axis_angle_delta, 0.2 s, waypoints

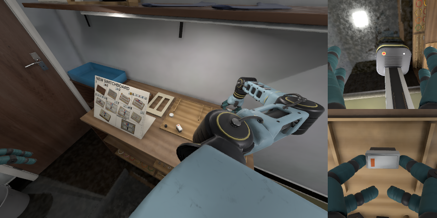R 35 -733 82, 0 0 -100, -98 -18 0, 41, tips 19 -28 132, 19 29 131, -19 14 109, -19 -13 109. L 522 142 271, 0 0 -100, 0 -100 0, 112, tips 19 66 131, 19 -66 131, -19 -66 131, -19 66 131. Base. Head -54 46. Camera 99 -68 627, 41 -57 -72, -81 -58 0

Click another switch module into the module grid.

right position: 0.0 0.0 1.5; gripper: 2.6; thumb: 0.0 0.4 -0.1; index: 0.0 -0.7 -0.1; middle: 0.0 0.0 0.0; ring: 0.0 0.0 0.0
left position: 0.0 0.0 0.0
base: 0.0 0.0 0.0
head: 0.2 0.0
